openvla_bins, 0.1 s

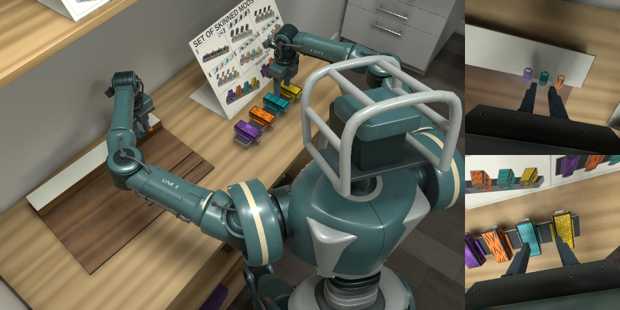R 169 -229 1397, 3 59 80, 62 -64 45, 50. L -290 -78 1314, 4 60 80, 69 -60 41, 24. Base. Camera 1876, -3 -60 -80

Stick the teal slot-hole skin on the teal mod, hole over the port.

124 134 128 128 128 128 117 128 128 128 128 128 128 56 128 128 128
